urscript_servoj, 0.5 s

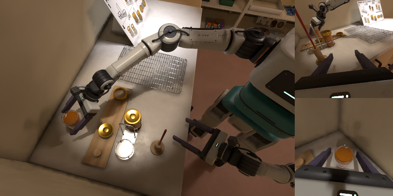R joints 90 53 -108 47 -85 28 11, 733 -576 975, 74 -16 -65, -22 -98 -1, 105. L joints 26 2 -46 102 -123 57 -32, 401 -212 967, 11 -92 -37, -99 -12 0, 92. Torso joints 391. Base. Camera 671 -191 1621, -36 -32 -88, -71 70 4
servoj([1.5680, 0.9180, -1.8881, 0.8122, -1.4903, 0.4834, 0.1896]) # right
rq_move(46) # right
servoj([0.4602, 0.0410, -0.7952, 1.7732, -2.1524, 1.0031, -0.5647]) # left
rq_move(72) # left
set_torso([0.391])
set_base([0.000, 0.000, 0.0000])

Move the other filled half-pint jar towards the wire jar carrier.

servoj([1.5680, 0.9180, -1.8884, 0.8127, -1.4911, 0.4834, 0.1907]) # right
rq_move(188) # right
set_base([0.000, 0.000, -0.0003])
